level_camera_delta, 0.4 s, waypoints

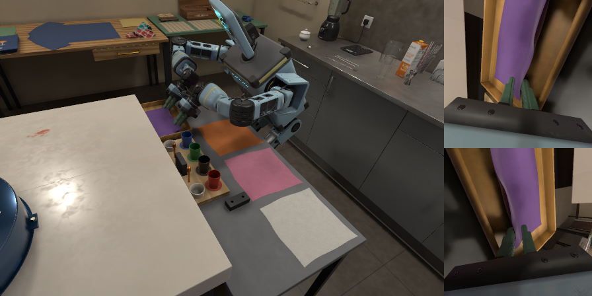R -247 773 1229, -59 75 -31, -65 -67 -36, 16. L -171 773 1084, -59 74 -32, 65 67 36, 16. Base. Camera 1604, 5 65 76, 100 -7 0

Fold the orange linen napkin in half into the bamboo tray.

R514482508 L515481507500500499500
